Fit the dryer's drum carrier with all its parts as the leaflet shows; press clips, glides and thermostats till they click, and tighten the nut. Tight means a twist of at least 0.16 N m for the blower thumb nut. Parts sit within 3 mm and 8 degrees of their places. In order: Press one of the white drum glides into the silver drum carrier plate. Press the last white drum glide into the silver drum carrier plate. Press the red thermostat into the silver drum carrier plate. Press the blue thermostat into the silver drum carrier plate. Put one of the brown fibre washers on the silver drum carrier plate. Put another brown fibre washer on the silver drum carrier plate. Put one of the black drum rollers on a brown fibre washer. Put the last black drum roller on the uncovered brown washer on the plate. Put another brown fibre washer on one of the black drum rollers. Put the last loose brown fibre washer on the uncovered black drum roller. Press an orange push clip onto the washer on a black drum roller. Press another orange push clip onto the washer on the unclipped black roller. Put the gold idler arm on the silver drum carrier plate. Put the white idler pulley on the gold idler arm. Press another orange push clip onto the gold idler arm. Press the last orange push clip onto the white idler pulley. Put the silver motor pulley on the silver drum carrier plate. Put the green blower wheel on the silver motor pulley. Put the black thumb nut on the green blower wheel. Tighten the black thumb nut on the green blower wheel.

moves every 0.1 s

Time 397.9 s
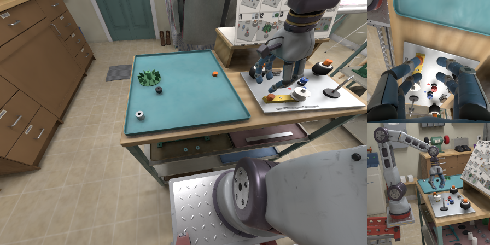C555 R567560331518598504458504591033t519476647i518524647m482523646r482477646e541464242

R475502519494465502500
R476503518494465503500r500499500
R478502517494465503500
R479502517495465502500
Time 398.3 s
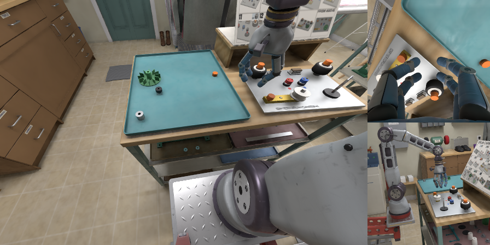C555 R558561339513599503420509560033t519476647i518524647m482524647r482476646e542463249

R479502516495465502500
R479502516496466503500
R479502516496466503500
R479502516496465503500
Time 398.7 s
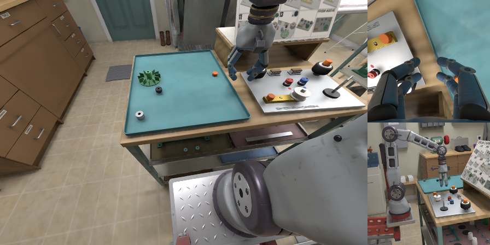C555 R549562345509600502401509515033t519476647i518524647m482524647r482476646e543463256

R479502516496464503500
R478502517496465503500
R478502517497465503500
R477502518498465503500
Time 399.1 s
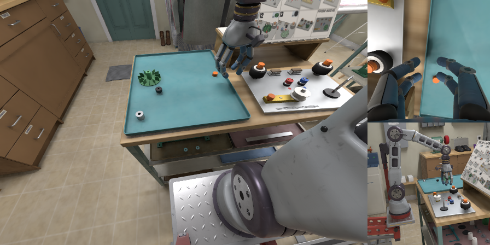C555 R541563351506600500404506471033t519476647i518524647m482524647r482476646e542464264

R476502519498465503500
R476503524498466503500
R479503527499468503500
R484502527500475503500
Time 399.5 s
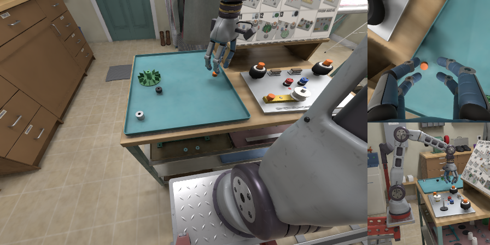C555 R531564362502600499432501427033t519476647i518524647m482524647r482476646e541465274

R489502522501482502500
R495501514501491501500
hold
hold
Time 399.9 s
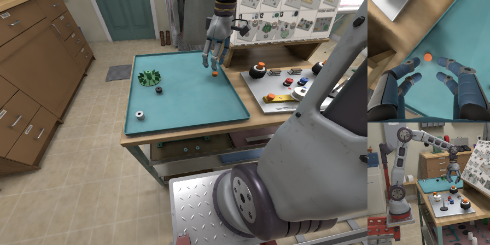C555 R529564367501600500441500419033t519476647i518524647m482524647r482476646e540467280

R500500499500500500500
hold
R499505501
R498515503
R498522504
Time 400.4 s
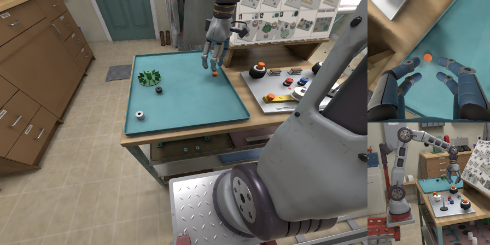C555 R528566367501600500441500419033t519476647i518524647m482524647r482476646e539467281

R499521502
R500514501
R500506500
hold
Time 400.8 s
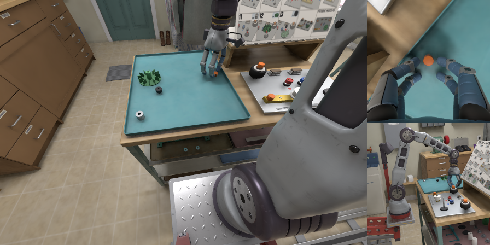C555 R528573368501600500441500419033t519476647i518524647m482524647r482476646e539468284

hold
R500501500t500502500i500498500m500498500r500501500
R500502500t500505500i500495500m500494500r500505500
Rt500505500i500492500r500508500
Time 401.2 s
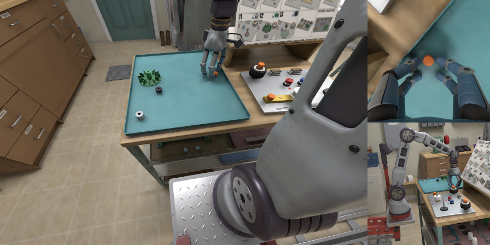C555 R528573368501600500441500419027t519479647i518522647m482521647r482478646e539468284

Rt500505500i500495500m500494500r500505500
Rt500505500i500495500m500494500r500505500
R500499500t500501500i500498500m500498500r500501500
R500492500t500504498i500493497m500494497r500506498
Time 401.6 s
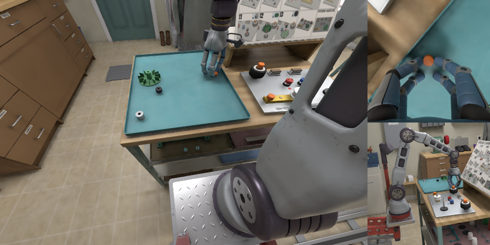C555 R528573367501600500441500419020t519482647i518518647m482516647r482483646e539468284

R501485499t500507497i500488495m500490496r500510496
R503480492500501501500t500509496i500487495m500489495r500512495
R507480484500502501500r500508497
R519484474500504500500t500510497i500487496r500505499
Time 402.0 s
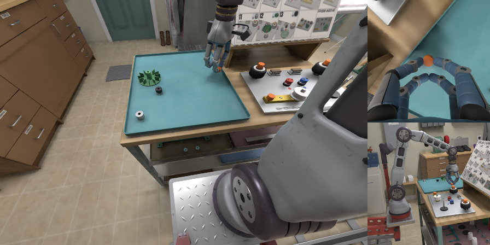C555 R530565363500600500439500420017t519483646i518516646m482507642r482493642e540466278

R532489469500506500500m500497499
R543492469499507500500t500509497
R548493474499508500500
R550493477499507499500
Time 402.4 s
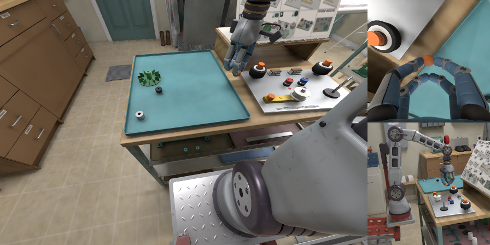C555 R548562351499600500432500427017t519484646i518516646m482507643r482494643e543464266

R551493478500507499500
R551493479500507499500
R552493479500507500500
R552493479499507499500
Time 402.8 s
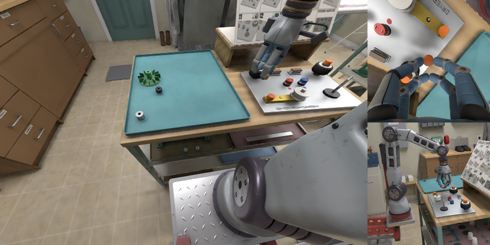C555 R568559343499600500425500434017t519484646i518516646m482507643r482494643e544464258

R551494479499507499500
R549494480500507499500
R546494481500506499500
R537495486499505499500
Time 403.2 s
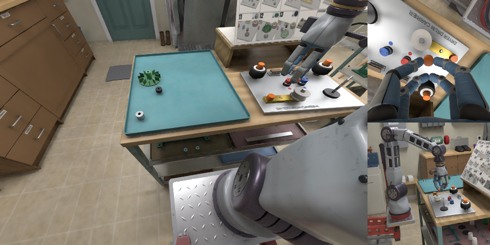C555 R588557335499600500419500441017t519484646i518516646m482507643r482494643e544463256

R526497490499504499500
R514498495
hold
hold
hold
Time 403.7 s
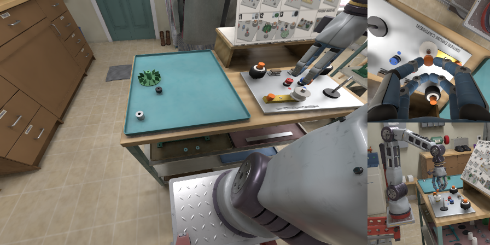C555 R593556333500600500418500443017t519484646i518516646m482507643r482494643e545463257

R502506496
R505512493
R505513493
R502511497
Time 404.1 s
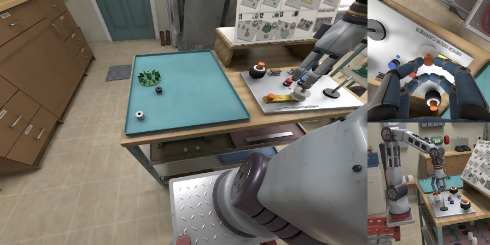C555 R594559331500600500418500443017t519484646i518516646m482507643r482494643e546464257

R501509499
R500509500
R500509500
R500508500
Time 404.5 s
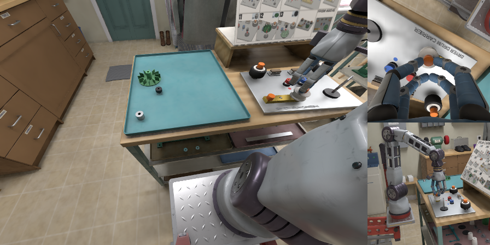C555 R594563331500600500418500443017t519484646i518516646m482507643r482494643e546464259

R500506500
hold
R500502500
R500499500
hold
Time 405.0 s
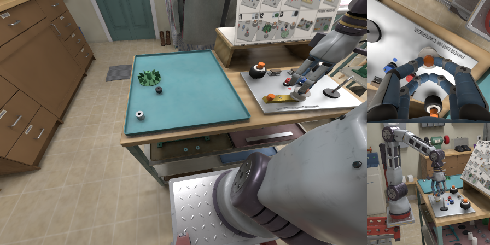C555 R594563331500600499418500443017t519484646i518517646m482507643r482494643e546464259

hold
hold
R500499500t500504499i500493498m500498500r500501500
Rt500499500i500499500m500499500r500501500
R500499500i500501500m500501500r500499500
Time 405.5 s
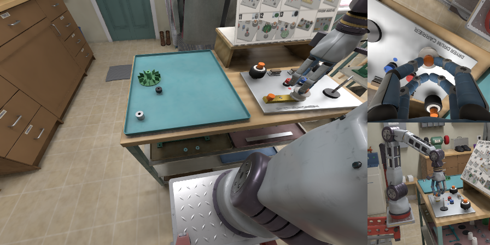C555 R594563330500600500418500443019t519483646i518518647m482507643r482493644e546464258

hold
Rt500499500i500501500m500501500r500499500
R500499500m500502500r500498500
R500493500t500495499i500505499m500506500r500494500
R498486500t500492500i500508500m500513502r500486502
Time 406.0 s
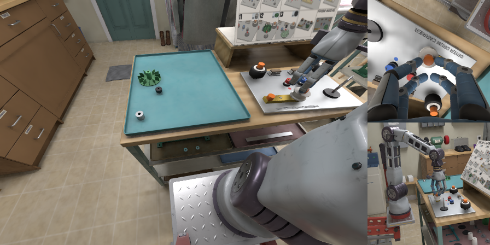C555 R594561330500600500418500443026t519479646i518521646m482511643r482489643e546464258

R491482499500501500500i500507500m500514503r500485503
R482484497500503500500i500504500m500511502r500488502
R467491495500505500500t500499500i500501500m500507501r500493501
R454498494500507500500m500504501
